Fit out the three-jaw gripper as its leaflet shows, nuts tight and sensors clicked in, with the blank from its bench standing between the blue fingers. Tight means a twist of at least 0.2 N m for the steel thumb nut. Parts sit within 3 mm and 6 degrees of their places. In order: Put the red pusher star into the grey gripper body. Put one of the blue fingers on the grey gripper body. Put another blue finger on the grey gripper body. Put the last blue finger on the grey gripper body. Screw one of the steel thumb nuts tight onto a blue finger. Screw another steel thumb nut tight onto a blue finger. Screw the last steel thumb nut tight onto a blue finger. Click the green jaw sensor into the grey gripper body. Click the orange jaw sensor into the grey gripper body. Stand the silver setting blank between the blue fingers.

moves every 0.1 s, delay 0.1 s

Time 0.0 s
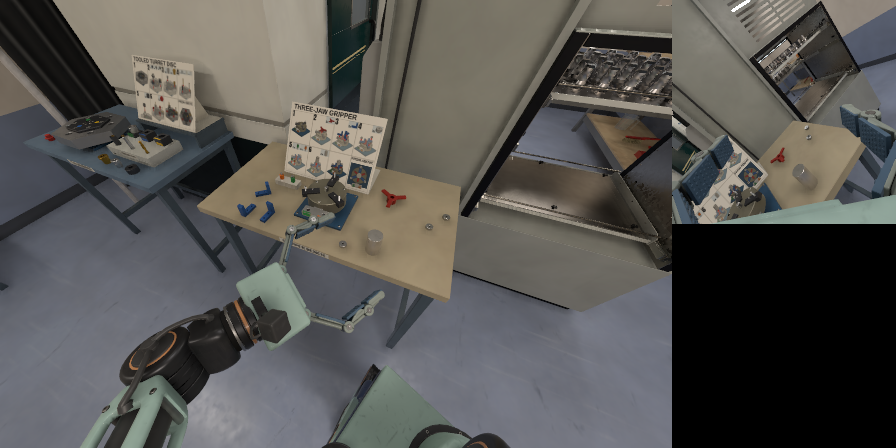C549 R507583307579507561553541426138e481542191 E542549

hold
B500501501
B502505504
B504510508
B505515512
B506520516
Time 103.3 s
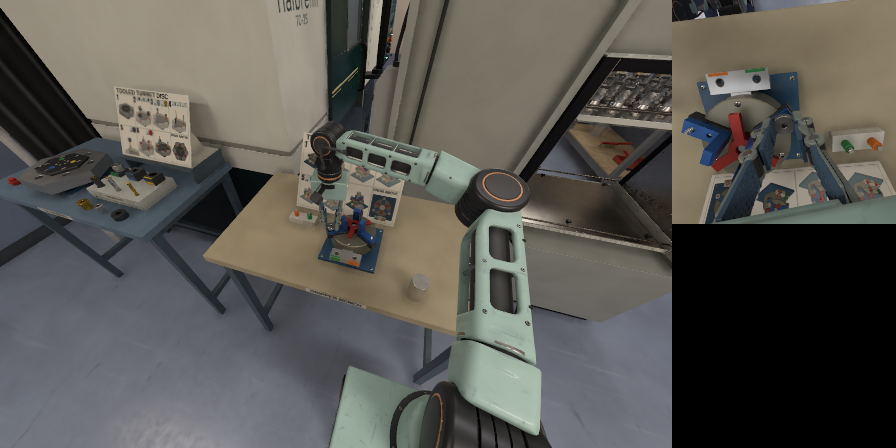C547 R495634380500600500403500525026e569571334 E517547

R501502500500560500500e499492498
R501502500500560500500
R501502500500559500500
R501502500500559500500
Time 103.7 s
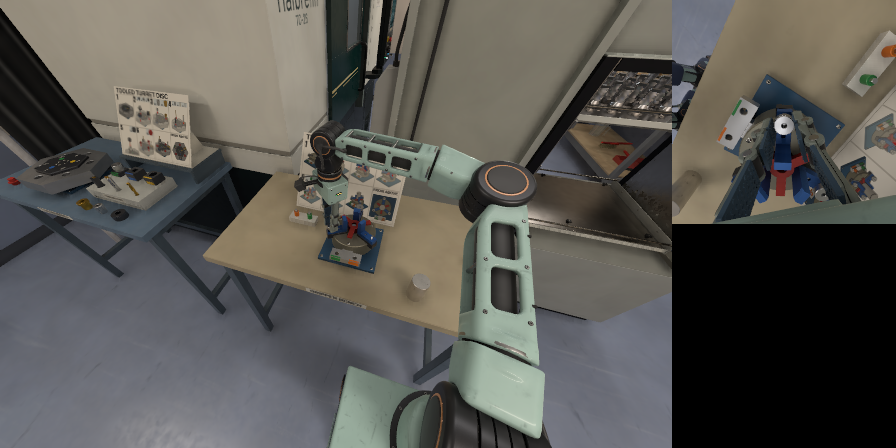C547 R495634380500600500460500591026e569566333 E517547

R501502499500560500500e498489497
R501502499500559500500
R501502499500559500500
R501502499500560499500e496488496
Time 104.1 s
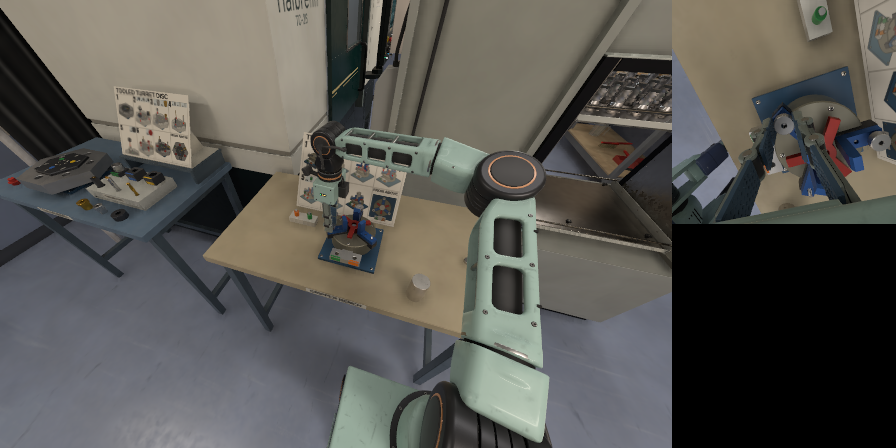C547 R495634381499600500546500589026e568560331 E517547

R501502499499560499500
R501502499499559499500
R501502499500559500500
R501502499500558500500e494487495
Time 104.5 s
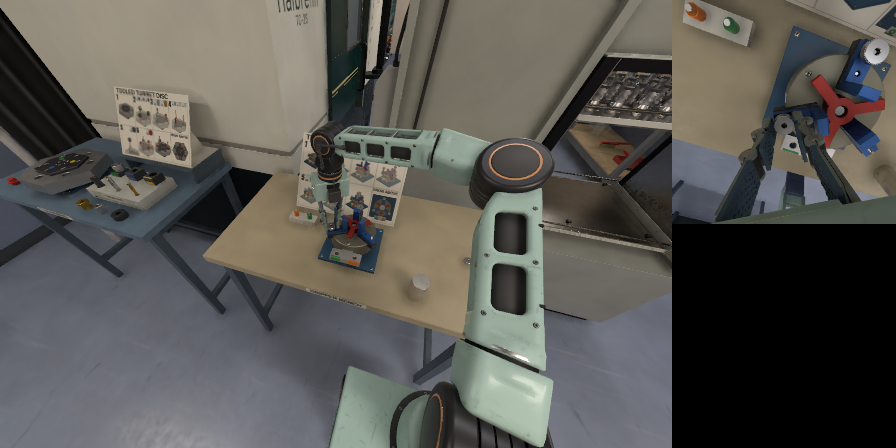C547 R495634381500600500598500518026e566554329 E517547

R500502499499559499500
R500502499499559499500
R500502499500559499500e491485494
R500502499500559499500
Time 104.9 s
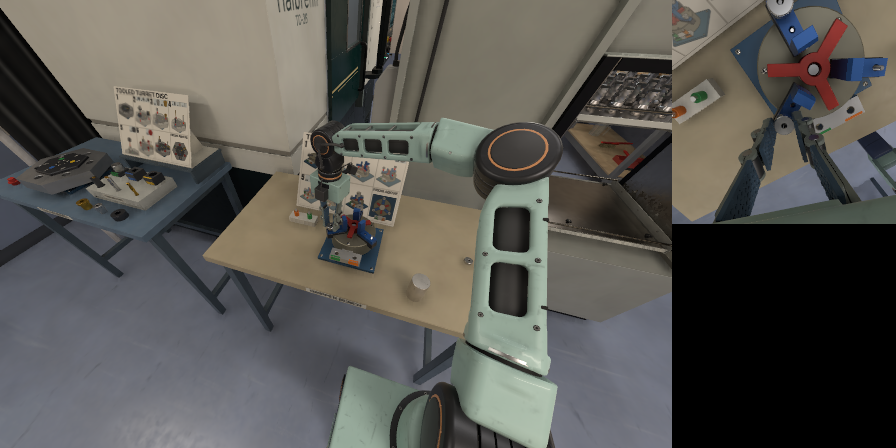C547 R495633381500600500576500435026e562547327 E517547

R500502499500560500500
R500502499500556500500
R500502499499534500500
hold
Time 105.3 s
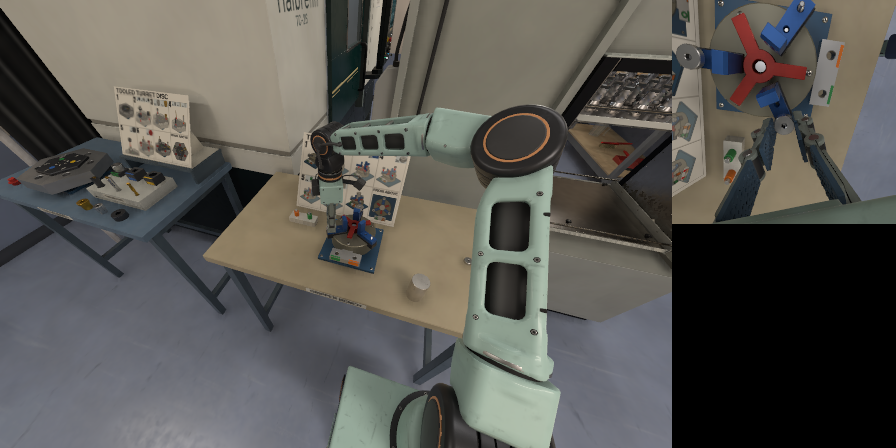C547 R495634381500600501503501400026e558541323 E517547

hold
hold
R500500499500500499510
R500497499500496499506
R500495500499474500500e507508504
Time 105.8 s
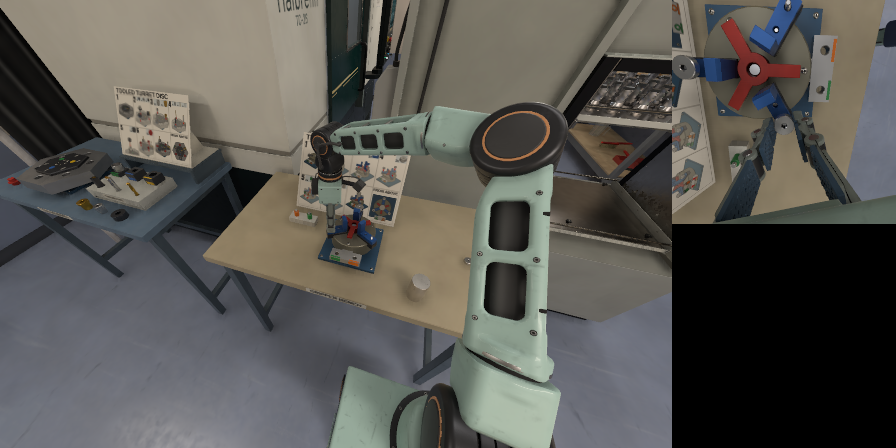C547 R495634380500600501499501400027e557540323 E517547

R500494501499452501500e512514507
R500497501500443500500e512515507
R499499500500442500500
R500500499500441500500
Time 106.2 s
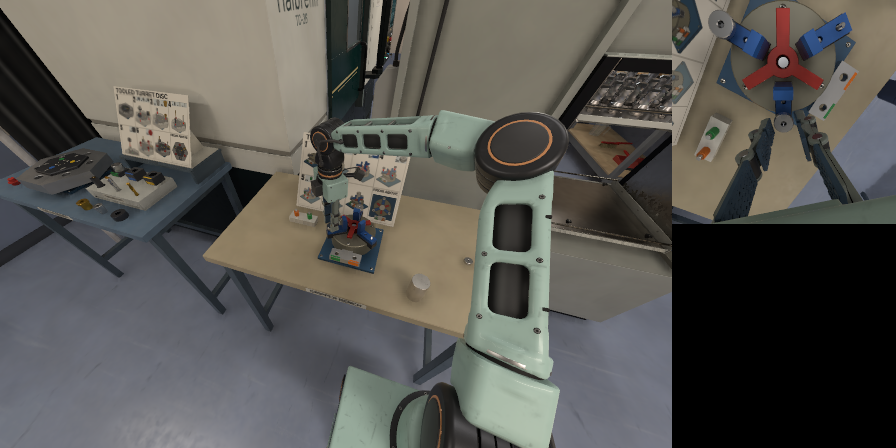C547 R495632380500600500556500417032e561544325 E517547

R501501500500442500500
R500500500500441500500e508517507
R500500500500442500500
R500501500500441500500
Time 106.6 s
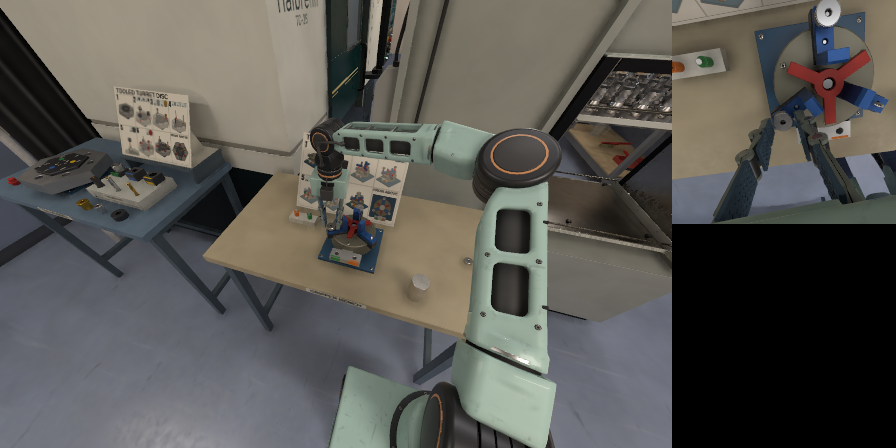C547 R495632380500600500600500492032e565551328 E517547

R499501500500441500500
R499500500500442500500e505516506
R500500500500441500500
R501501500500441500500
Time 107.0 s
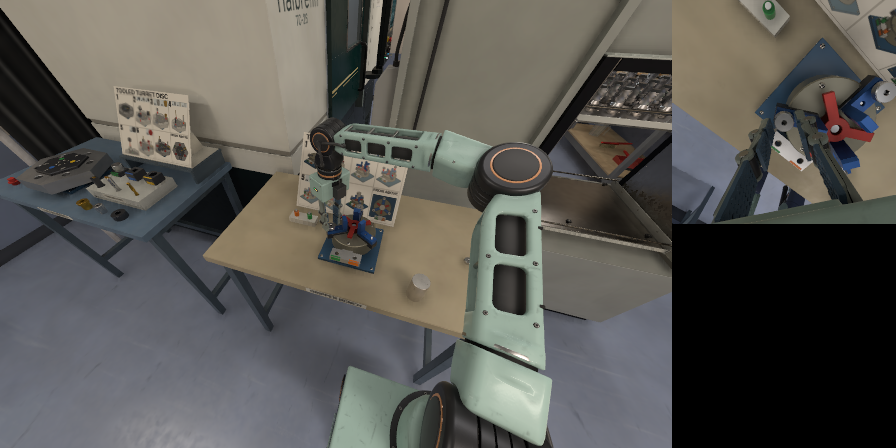C547 R495632380500600500576500565032e567557330 E517547

R500500500500441500500e503514505
R500500500500441500500
R500501500500441500500
R500501500500441500500e500514505
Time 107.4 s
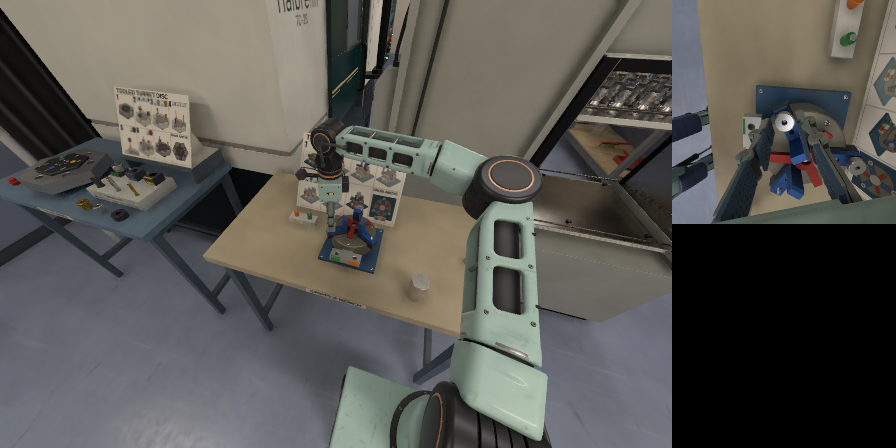C547 R495632380500600500486500599032e569564332 E517547

R500500500500442499500
R500500500500441499500
R500500500499441500500e500511503
R500502500499441500500
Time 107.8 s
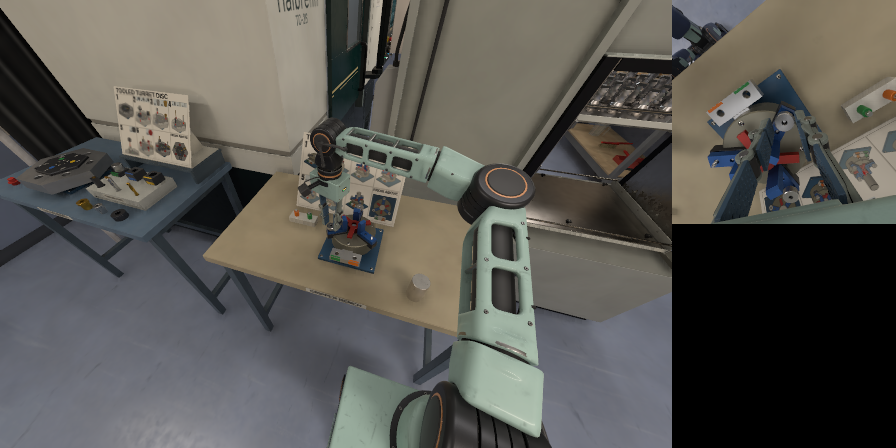C547 R495632380500600500414500551032e569568333 E517547

R500503500500442500500
R499504500500441500500e500511503
R500504500500445500500e500512503
R500504500500467500500e501506501
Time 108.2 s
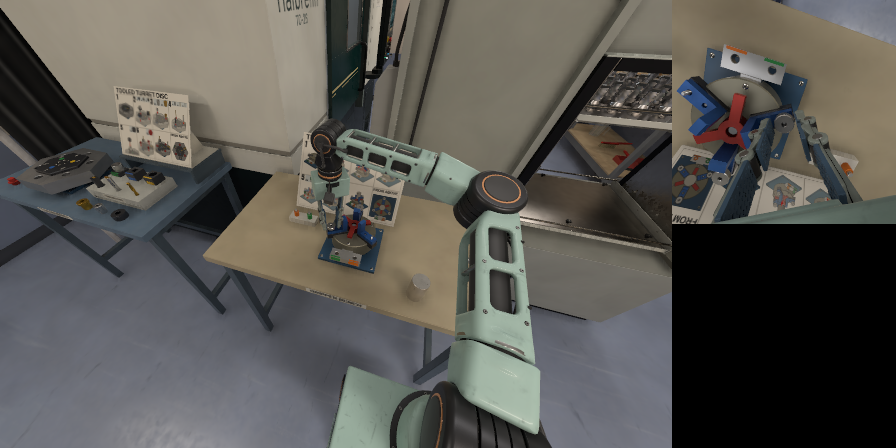C547 R495632380500600500403500475032e569573335 E517547

R500501500500488500500e501502500
hold
R500500500
R500500500500501500468
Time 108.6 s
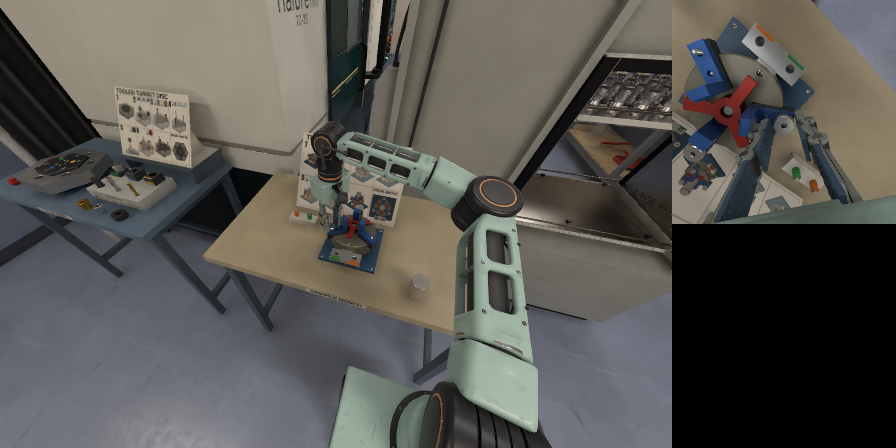C547 R495634380500600500422500438032e570575335 E517547

R500501500
R500502500500504500500
R500502500500525500500
R500502500500547500500e500495499
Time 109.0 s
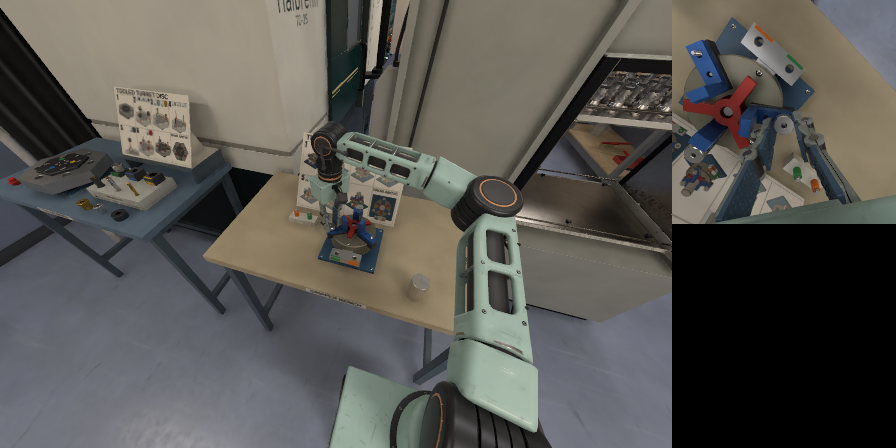C547 R495634380500600500420500440025e570575335 E517547

R500502500500558500500
R500502500500560500500e499494499
R500502500500559500500
R500502500500559500500
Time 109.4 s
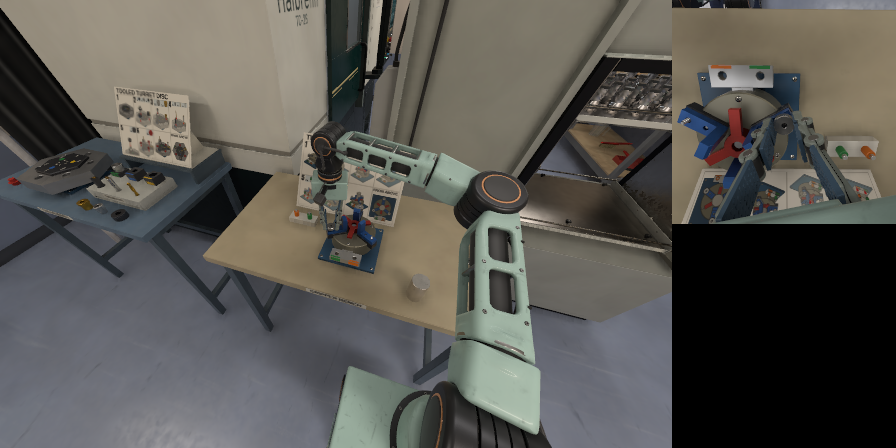C547 R495634380500600500401500515025e570572334 E517547

R501502500500560500500e499490498
R501502500500559500500
R501501500500559500500
R501501500500560500500e498490497
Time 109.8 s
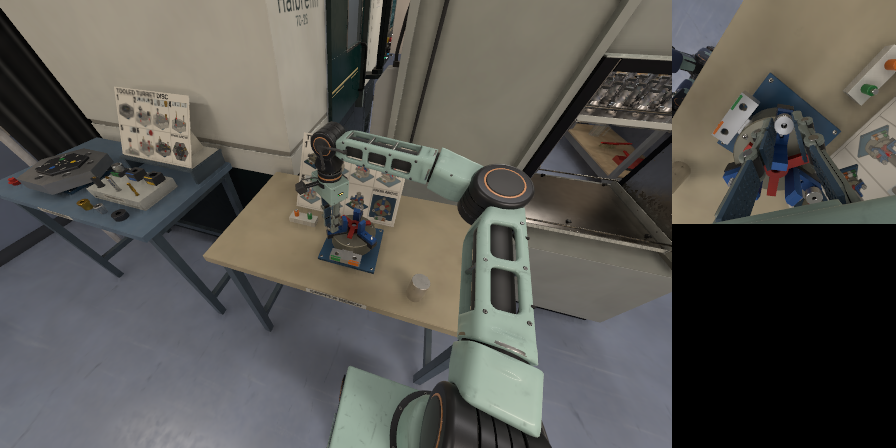C547 R495634380500600500449500586025e569567333 E517547

R501501500500559500500
R501501499500559500500
R501501499500559500500e497489497
R501501499499559499500
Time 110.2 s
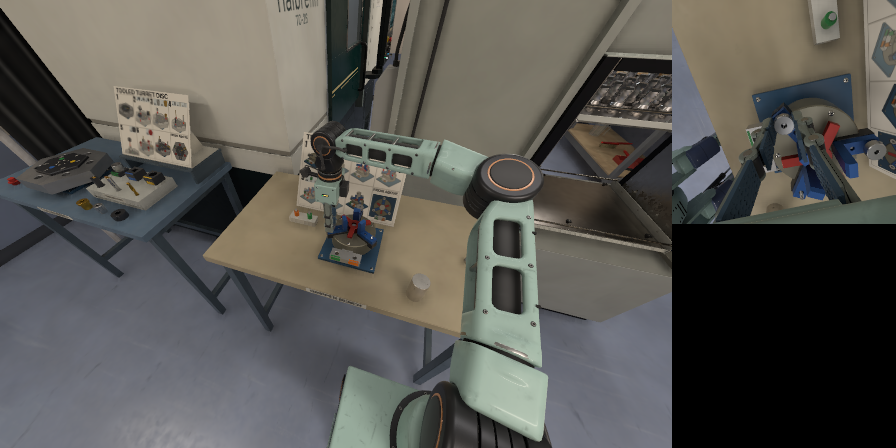C547 R495634381500600501536500593025e568561331 E517547

R501501499499558499500
R501501499500560500500e496486496
R501501499500560500500
R500501499500559500500
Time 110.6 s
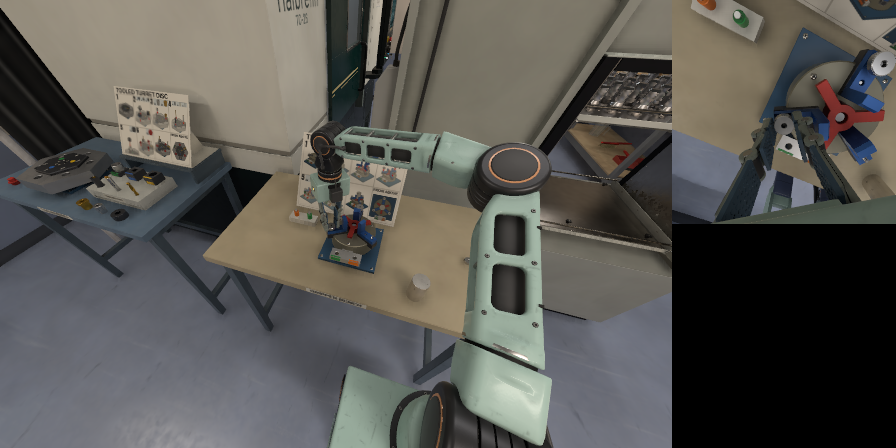C547 R495634381500600500596500529025e567556330 E517547

R500501499499559500500
R500501499499558500500e492487495
R500501499500558499500
R500501499500558499500
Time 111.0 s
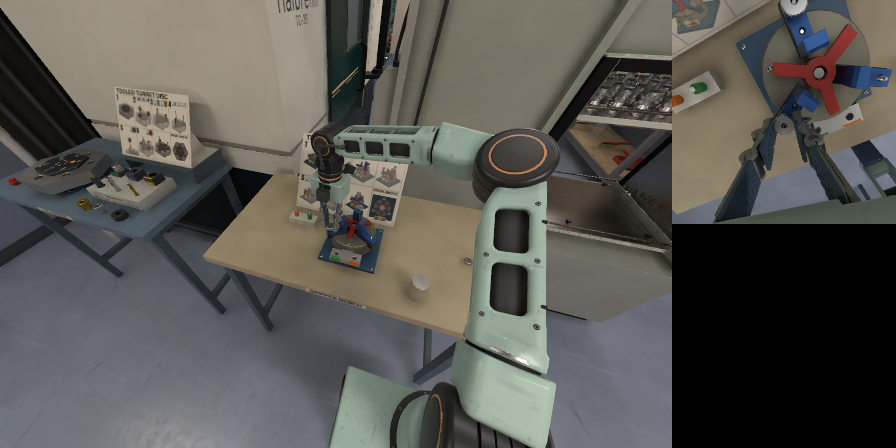C547 R495634381499600500582501443025e564549327 E517547

R500501499500560499500e490487494
R500501499499555500500
R500501499499534500500
hold
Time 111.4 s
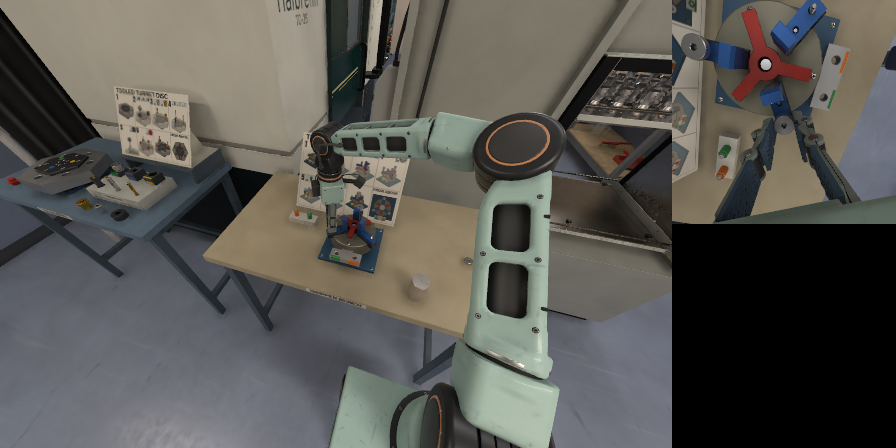C547 R495634381500600500510500400025e560543324 E517547

hold
hold
R500499499500500500510
R500497499500496500507
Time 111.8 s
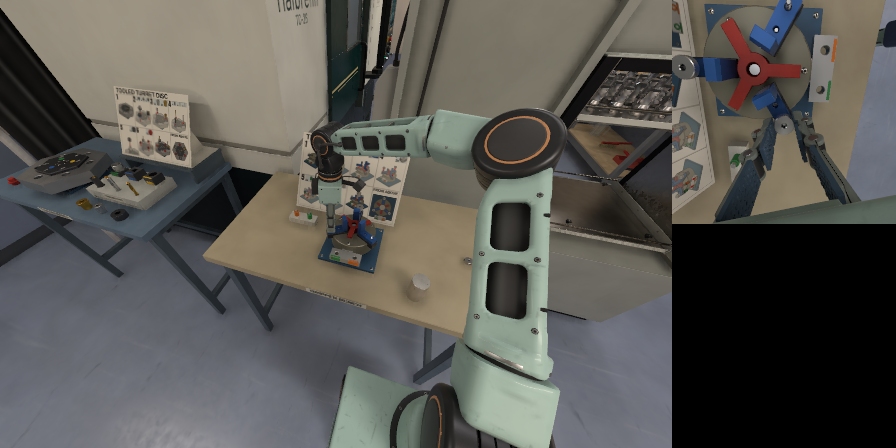C547 R495634381500600500499500400025e559542324 E517547

R500494499500475499500
R500494501500452500500
R500497501499442500500
R500499501500442500500e510517509
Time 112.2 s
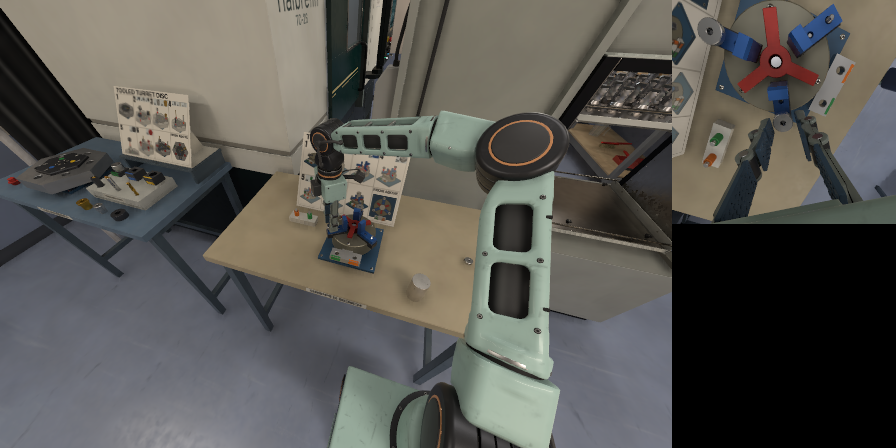C547 R495632380500600500546500411032e561544324 E517547

R499500500500442500500
R500501500500442500500
R500500500500442500500e507516506
R500500500500441500500
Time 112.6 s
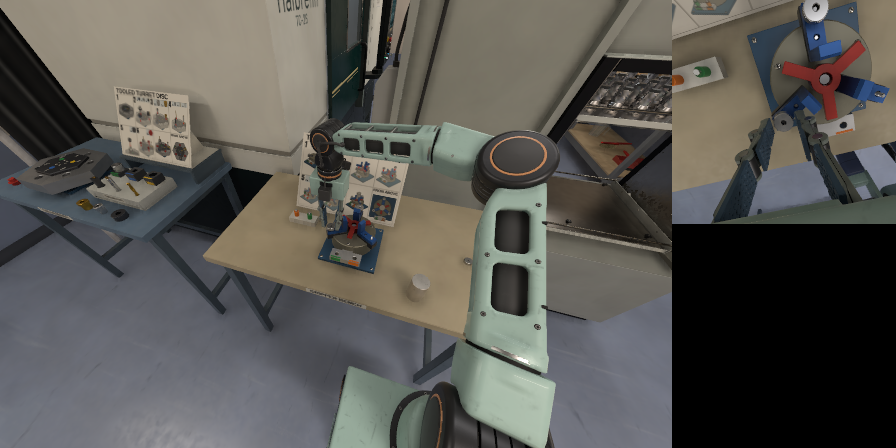C547 R495632380500600500598500480032e564551328 E517547

R500500500500441500500
R500500500500441500500e505515505
R500501500500441500500
R500501500500442500500
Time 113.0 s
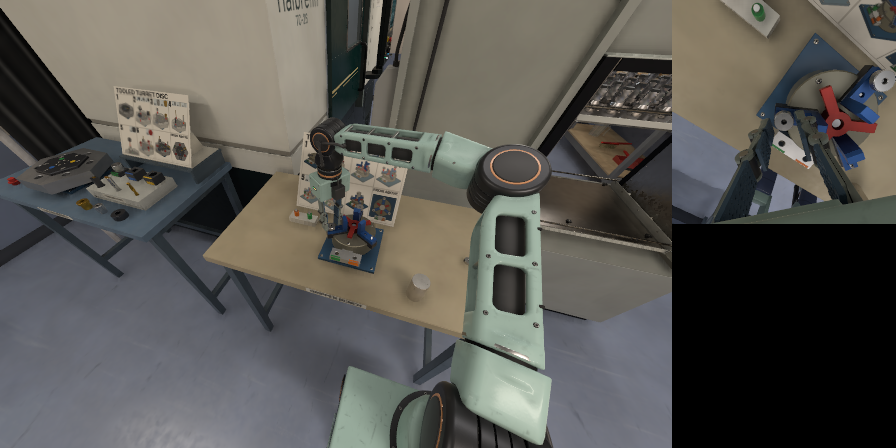C547 R495632380500600500576500565032e567557330 E517547

R500500500500442500500e503514505
R500500500500441500500
R500501500499441500500
R500500500500441500500e501514505
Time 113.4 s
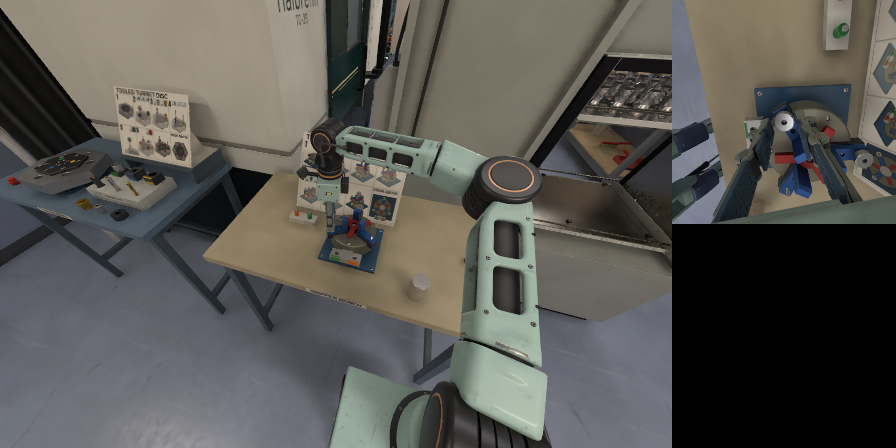C547 R495632380500600500497500600032e569563332 E517547

R500500500500441500500
R500501500500442500500
R499501500500442500500
R500500500500441500500e500511503
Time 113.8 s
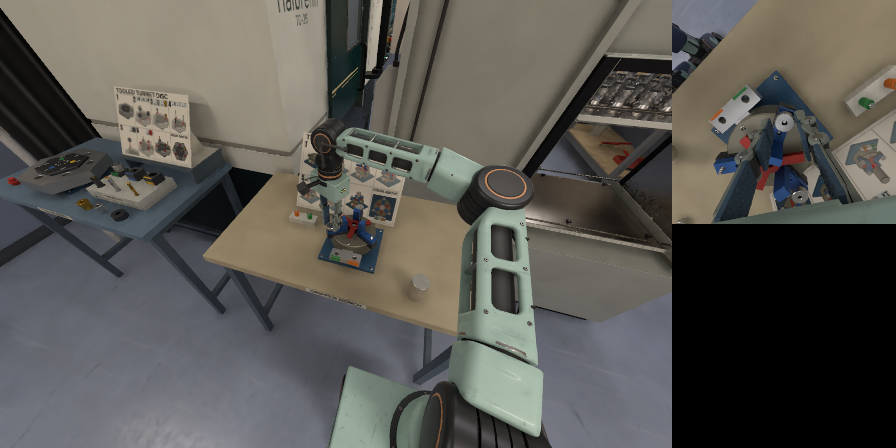C547 R495632380500600500420500560032e569568334 E517547

R501501500500441500500
R500503500500441500500
R500504500500442499500e499511503
R500505500500446499500e500513503
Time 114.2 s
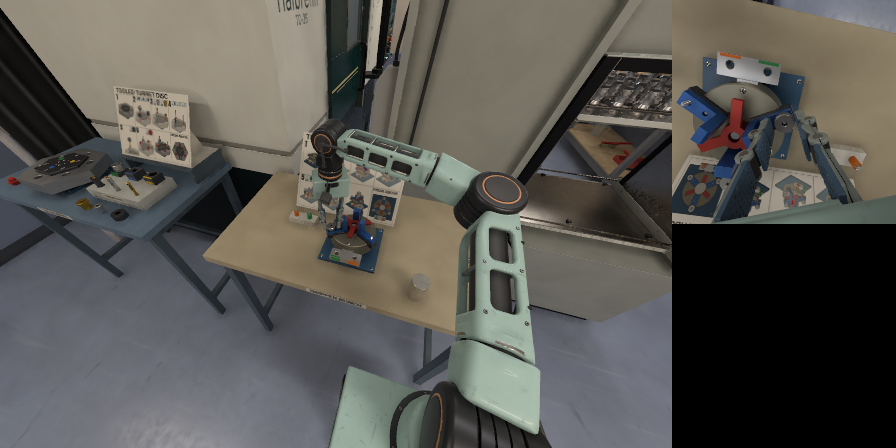C547 R495633380500600500403500475032e570572334 E517547

R500503500500466500500e500507502
hold
R500500500500498500500
hold
